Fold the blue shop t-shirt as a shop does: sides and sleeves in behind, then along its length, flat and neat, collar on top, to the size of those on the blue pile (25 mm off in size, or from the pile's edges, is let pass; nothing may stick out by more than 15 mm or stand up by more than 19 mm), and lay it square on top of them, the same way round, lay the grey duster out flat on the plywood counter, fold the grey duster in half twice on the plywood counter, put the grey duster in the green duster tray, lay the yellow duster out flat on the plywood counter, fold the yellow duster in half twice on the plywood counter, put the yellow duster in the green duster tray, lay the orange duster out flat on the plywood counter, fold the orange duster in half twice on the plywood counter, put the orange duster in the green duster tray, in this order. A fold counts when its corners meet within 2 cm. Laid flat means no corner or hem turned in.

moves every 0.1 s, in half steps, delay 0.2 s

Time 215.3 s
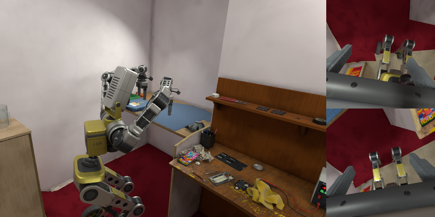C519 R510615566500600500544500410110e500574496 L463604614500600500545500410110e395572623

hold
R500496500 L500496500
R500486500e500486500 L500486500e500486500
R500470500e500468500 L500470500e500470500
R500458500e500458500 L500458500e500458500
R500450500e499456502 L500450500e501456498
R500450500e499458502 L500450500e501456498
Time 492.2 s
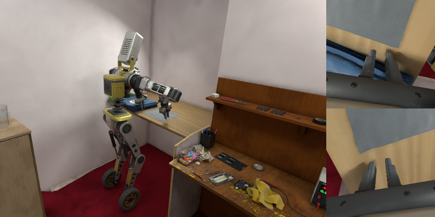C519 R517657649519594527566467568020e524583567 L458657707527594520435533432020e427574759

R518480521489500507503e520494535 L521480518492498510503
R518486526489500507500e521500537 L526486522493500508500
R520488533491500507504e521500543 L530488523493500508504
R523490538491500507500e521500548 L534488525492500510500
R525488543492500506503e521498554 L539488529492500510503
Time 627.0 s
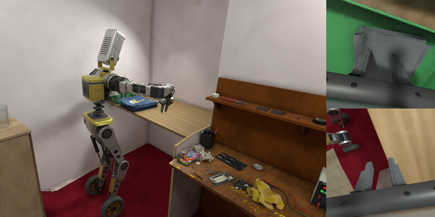C519 R508635623485597521581500559030e494574544 L393666791500600500436500423040e355615729

L491504488500506500500
L489504483497506501500
L489504483497506501500
L493504489
L496504494
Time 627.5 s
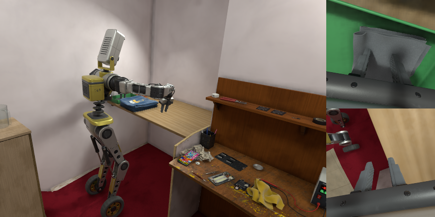C519 R508635623485597521581500559030e494574544 L391666788500600500433500425040e352616728

hold
hold
L491504490500502500500
L485504482500504500500
L483504481497504501500
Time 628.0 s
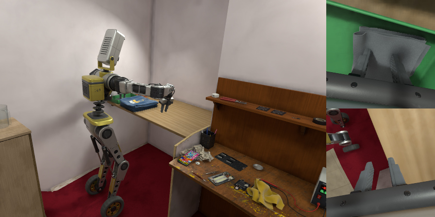C519 R508635623485597521581500559030e494574544 L390666787500600500432500427040e350617727

L485504482497504501500
L486504485500504500500
L488504487500506500500
L489504490
L491504490497504501500
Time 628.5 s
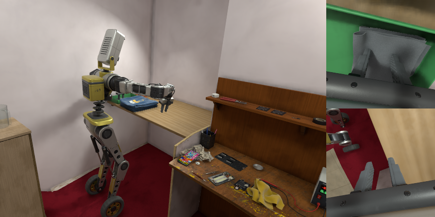C519 R508635623485597521581500559030e494574544 L387666783500600501429501429040e344619725

L494504494497506501500
L496504494
L497504497500502500500
hold
hold
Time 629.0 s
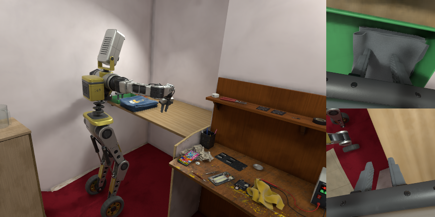C519 R508635623485597521581500559030e494574544 L385666781500600500426500432040e342619724

L495504496
hold
L495500496
L497494497
L498484499503498499500
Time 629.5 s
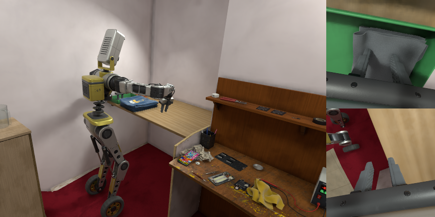C519 R508635623485597521581500559030e494574544 L385666781500600500426500432040e341619724

L502472501506498496500
L504460501506496494500
L503452503505496491500
L507444505508496490500e492496499
L512438502512496489500
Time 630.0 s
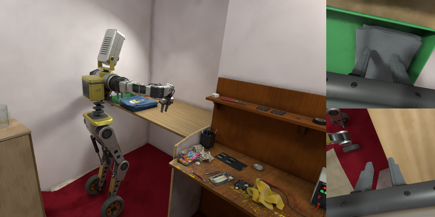C519 R508635623485597521581500559030e494574544 L385659781504600504428505431040e338618724

L520430498513498488500
L524420498513498488500e481472512
L530412498513498488500e473448522
L533414497511498487500e474440525
L522444497507498492500e486462516
